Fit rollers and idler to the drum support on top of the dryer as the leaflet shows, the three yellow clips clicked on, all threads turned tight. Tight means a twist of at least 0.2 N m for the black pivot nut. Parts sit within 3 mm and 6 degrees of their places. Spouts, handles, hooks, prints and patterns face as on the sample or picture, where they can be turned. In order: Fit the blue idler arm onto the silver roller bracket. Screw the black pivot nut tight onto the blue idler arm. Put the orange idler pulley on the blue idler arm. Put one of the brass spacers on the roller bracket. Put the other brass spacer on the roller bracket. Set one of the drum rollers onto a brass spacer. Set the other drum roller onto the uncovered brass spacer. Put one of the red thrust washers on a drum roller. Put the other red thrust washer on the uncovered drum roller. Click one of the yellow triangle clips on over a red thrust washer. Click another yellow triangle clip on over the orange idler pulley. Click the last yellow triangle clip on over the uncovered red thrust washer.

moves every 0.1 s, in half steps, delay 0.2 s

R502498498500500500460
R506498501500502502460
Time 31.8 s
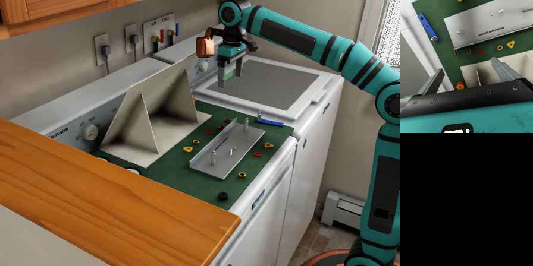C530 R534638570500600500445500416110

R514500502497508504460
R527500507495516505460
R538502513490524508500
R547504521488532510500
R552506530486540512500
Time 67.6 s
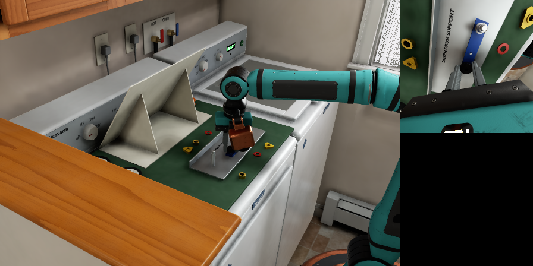C530 R534679525500600500600500492025

R502496500500650500500
R502496500500650500500
R502496500500650500500
R502496500500650500500
R502496500500650500500
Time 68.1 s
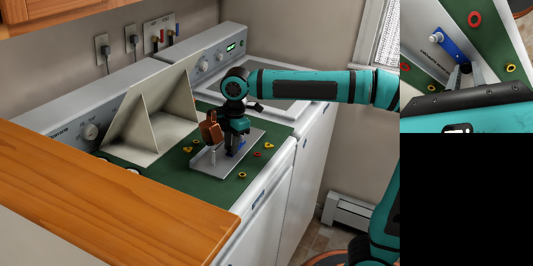C530 R534679525500600500545500411025

R502496500500650500500
R502496500500650500500
R502496500500650500500
R502496500500650500500
R502496500500650500500
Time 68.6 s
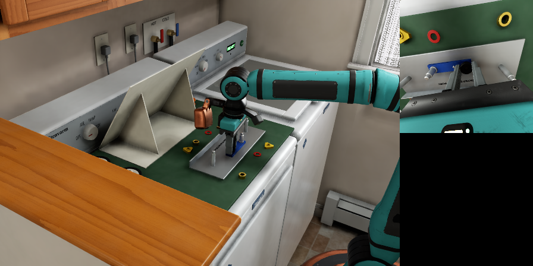C530 R534679525500600500448500414025

R502496500500648500500
R502496500500648500500
R502496500500650500500
R502496500500650500500
R502496500502650502500
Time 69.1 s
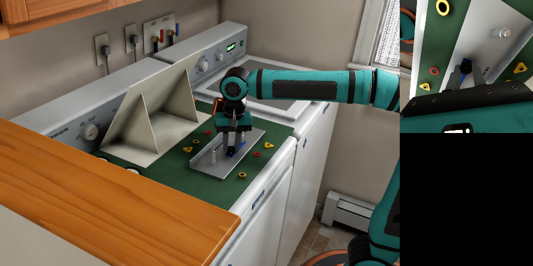C530 R534679525501600500400501498025

R502496500502650500500
R502496500502650500500
R502496500502642500500
R502494500500626500500
R502494500500596500500
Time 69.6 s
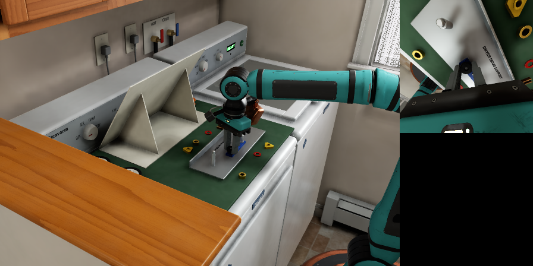C530 R534679525500600500446500584025

R502494500500558500500
hold
hold
hold
hold
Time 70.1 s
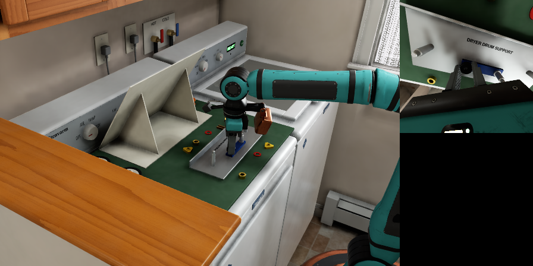C530 R534679525500600500503500600025

hold
R502494500502500500510
hold
hold
hold
R502500498500486500500
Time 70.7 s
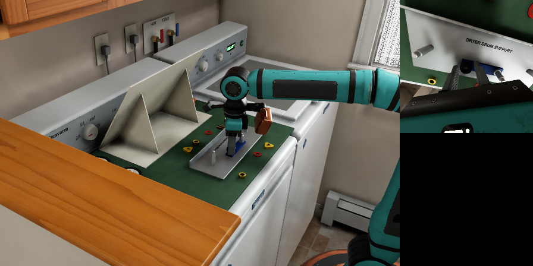C530 R534679525500600500505500600035

R502500498500458500500
R502498498500422500500
R502498500500390500500
R502498500500368500500
R502498500500358500500
